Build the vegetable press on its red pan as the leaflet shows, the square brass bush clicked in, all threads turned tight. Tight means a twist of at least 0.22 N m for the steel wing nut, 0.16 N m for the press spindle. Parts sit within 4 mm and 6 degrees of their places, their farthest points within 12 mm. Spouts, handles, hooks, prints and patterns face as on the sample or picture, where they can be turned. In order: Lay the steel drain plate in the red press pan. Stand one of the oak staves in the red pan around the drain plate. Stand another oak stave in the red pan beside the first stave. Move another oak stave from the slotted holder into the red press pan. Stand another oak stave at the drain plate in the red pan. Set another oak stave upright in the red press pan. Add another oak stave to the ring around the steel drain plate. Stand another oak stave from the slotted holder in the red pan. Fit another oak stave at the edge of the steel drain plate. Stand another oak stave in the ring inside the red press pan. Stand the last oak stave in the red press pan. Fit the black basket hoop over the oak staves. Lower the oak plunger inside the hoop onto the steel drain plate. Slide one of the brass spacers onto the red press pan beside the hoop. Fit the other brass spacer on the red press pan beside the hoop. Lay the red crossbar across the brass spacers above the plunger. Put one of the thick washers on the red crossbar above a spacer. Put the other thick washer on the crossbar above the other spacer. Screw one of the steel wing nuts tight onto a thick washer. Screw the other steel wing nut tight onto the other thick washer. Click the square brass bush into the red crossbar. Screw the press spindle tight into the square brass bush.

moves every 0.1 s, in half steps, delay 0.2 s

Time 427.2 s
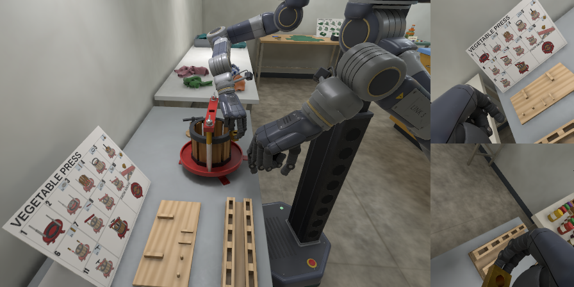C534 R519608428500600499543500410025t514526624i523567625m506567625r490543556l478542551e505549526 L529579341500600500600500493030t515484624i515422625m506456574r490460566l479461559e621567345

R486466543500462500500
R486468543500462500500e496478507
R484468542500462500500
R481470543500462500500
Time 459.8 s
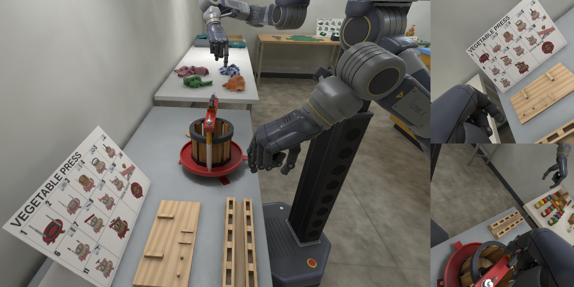C534 R506565500500600500533500406063t515494624i515599625m506544574r490540566l478539559e551529572 L529579342500600500600500493030t515484624i515422625m506456574r490460566l479461559e621566345

hold
hold
hold
hold
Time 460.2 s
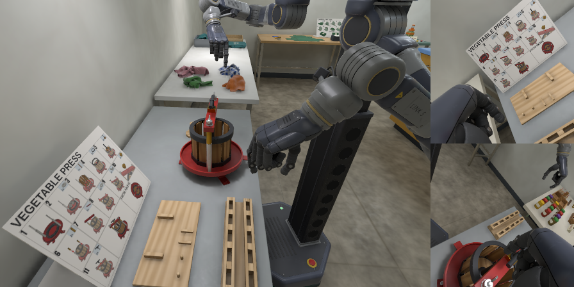C534 R506565500500600500533500406063t515494624i515599625m506544574r490540566l478539559e550529572 L529579342500600500600500493030t515484624i515422625m506456574r490460566l479461559e621566345

hold
hold
hold
hold
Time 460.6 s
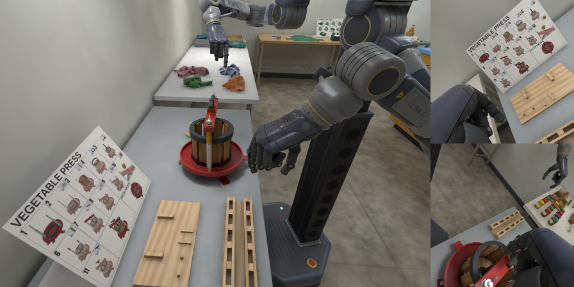C534 R506565500500600500533500406063t515494624i515599625m506544574r490540566l478539559e550529572 L529579342500600500600500493030t515484624i515422625m506456574r490460566l479461559e621566345

done
